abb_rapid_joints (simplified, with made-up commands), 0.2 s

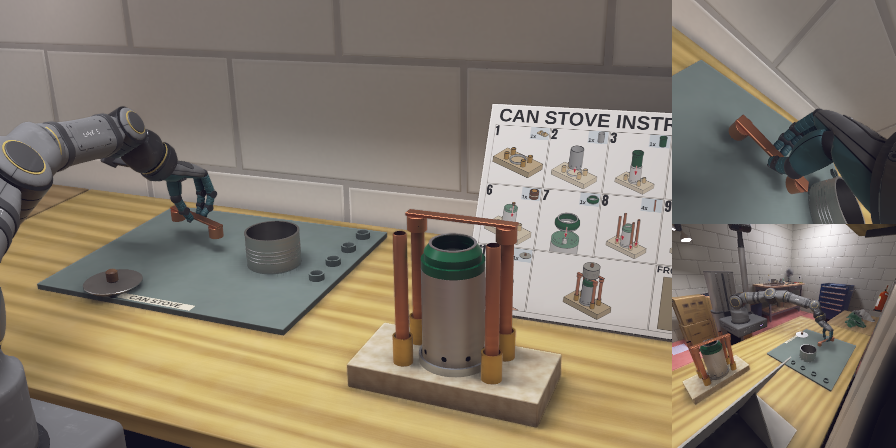R joints -36 74 -48 36 17 45 44, 710 178 67, 12 -4 -99, 93 -33 13, 10, tips 13 27 104, 17 49 105, 4 49 105. Torso joints 524. Base. Camera -420 -670 573, 83 43 -36, 44 -90 -5
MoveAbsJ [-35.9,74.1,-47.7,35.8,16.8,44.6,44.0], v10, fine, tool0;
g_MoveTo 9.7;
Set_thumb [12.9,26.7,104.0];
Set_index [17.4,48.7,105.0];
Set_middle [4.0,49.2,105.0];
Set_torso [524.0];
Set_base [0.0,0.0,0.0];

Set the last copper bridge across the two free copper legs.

MoveAbsJ [-35.5,73.0,-47.6,34.6,16.6,46.5,43.4], v80, fine, tool0;
g_MoveTo 0.0;
Set_thumb [13.8,39.4,99.5];
Set_index [17.5,40.5,101.8];
Set_middle [4.0,46.0,104.0];
